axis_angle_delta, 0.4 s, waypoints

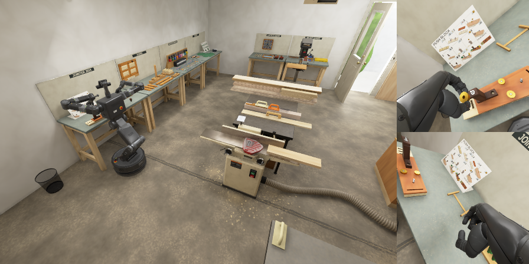R 340 -432 1066, 0 1 -100, 88 48 0, 6, tips 18 32 106, 18 62 108, 6 43 74, -10 40 66, -22 39 59. L 338 57 1078, 0 0 -100, -100 0 0, 19, tips 16 -29 124, 24 -62 125, 7 -64 125, -10 -43 56, -22 -41 51. Base. Camera -1992 1375 2289, 37 -72 -59, -89 -45 -1

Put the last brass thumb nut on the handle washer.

right position: 0.1 0.0 0.0; rotation: -0.41 0.89 -0.19 0.1; gripper: 0.6; thumb: 0.0 -0.1 0.0; index: 0.0 0.0 0.0; middle: 0.0 0.0 0.0; ring: 0.0 0.0 0.0; little: 0.0 0.0 0.0
left position: 2.8 1.3 -2.5; rotation: -0.87 -0.49 0.00 0.5; gripper: 0.5; thumb: 0.2 -1.4 -0.4; index: -0.1 0.7 -0.2; middle: 0.0 0.7 -0.2; ring: 0.0 0.0 0.0; little: 0.1 0.1 0.1
